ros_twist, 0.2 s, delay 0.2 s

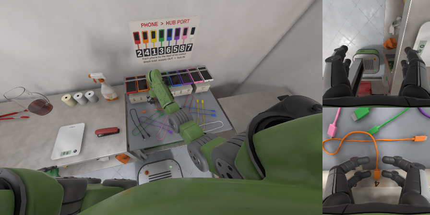R 590 -73 41, 0 0 -100, 0 100 0, 24, tips 18 -20 131, 18 20 130, -18 19 130, -18 -20 130. L 173 556 89, 0 0 -100, 100 -3 0, 126, tips 18 74 147, 18 -74 147, -18 -74 147, -18 74 147. Base. Camera 101 -12 740, 52 -11 -85, -20 -98 0

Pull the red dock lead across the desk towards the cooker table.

right_twist: {linear: {x: -0.129, y: -0.117, z: 0.000}, angular: {x: 0.00, y: -0.02, z: -0.35}}
right_gripper: {position: 0.024}
right_thumb: {thumb_x: 0.000, thumb_y: 0.000, thumb_z: 0.000}
right_index: {index_x: 0.000, index_y: 0.000, index_z: 0.000}
right_middle: {middle_x: 0.000, middle_y: 0.000, middle_z: 0.000}
right_ring: {ring_x: 0.000, ring_y: 0.000, ring_z: 0.000}
left_twist: {linear: {x: 0.000, y: 0.000, z: 0.000}, angular: {x: 0.00, y: 0.00, z: 0.00}}
left_gripper: {position: 0.126}
left_thumb: {thumb_x: 0.000, thumb_y: 0.000, thumb_z: 0.000}
left_index: {index_x: 0.000, index_y: 0.000, index_z: 0.000}
left_middle: {middle_x: 0.000, middle_y: 0.000, middle_z: 0.000}
left_ring: {ring_x: 0.000, ring_y: 0.000, ring_z: 0.000}
cmd_vel: {linear: {x: 0.000, y: 0.000}, angular: {z: 0.00}}
